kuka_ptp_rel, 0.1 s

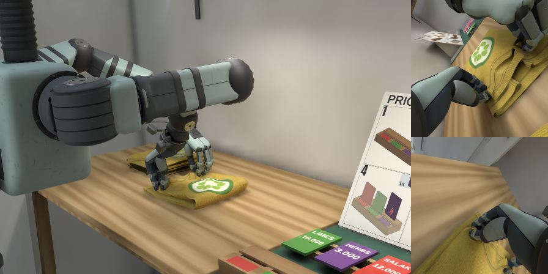R joints 94 9 76 93 44 -12 -103, 402 101 26, 2 -6 -100, -20 98 -7, 5, tips 12 28 105, 18 46 107, 3 45 106, -11 49 102. L joints 104 33 50 81 20 -37 -111, 538 118 28, 1 -6 -100, -4 100 -6, 7, tips 13 -28 105, 17 -46 106, 3 -49 105, -10 -45 103. Torso joints 674. Base. Camera -318 -1037 465, 59 77 -23, 78 -62 -5

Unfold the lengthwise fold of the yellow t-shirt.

R: PTP_REL {A1 0.08, A2 0.33, A3 -0.04, A4 0.23, A5 -0.02, A6 -0.08, A7 -0.08}
R: GRIP(0.0)
R: SET_middle({middle_x 0.0, middle_y -1.3, middle_z 0.1})
R: SET_ring({ring_x 0.0, ring_y -1.4, ring_z 0.0})
L: PTP_REL {A1 -0.02, A2 -0.20, A3 0.08, A4 -0.06, A5 -0.01, A6 0.06, A7 0.16}
L: GRIP(0.0)
L: SET_index({index_x 0.0, index_y 0.9, index_z 0.0})
L: SET_middle({middle_x 0.0, middle_y 1.1, middle_z 0.0})
L: SET_ring({ring_x 0.0, ring_y 1.8, ring_z 0.8})
